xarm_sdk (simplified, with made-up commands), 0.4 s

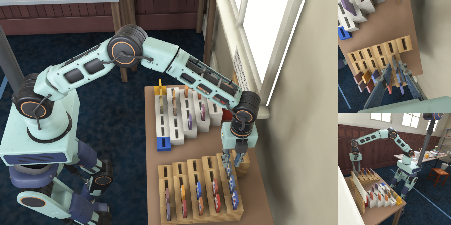R 633 -148 166, 0 1 -100, 100 0 0, 26. Base. Camera 383 -730 1153, 4 63 -78, 100 -7 0
arm.set_servo_cartesian([632.8, -147.6, 165.6, 179.9, -0.4, 89.9])
arm.set_gripper_position(159)
base.move(0.0, 0.0, 0.0)

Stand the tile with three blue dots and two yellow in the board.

arm.set_servo_cartesian([632.8, -147.8, 146.8, 179.9, 0.1, 89.9])
base.move(0.1, 0.1, 0.0)
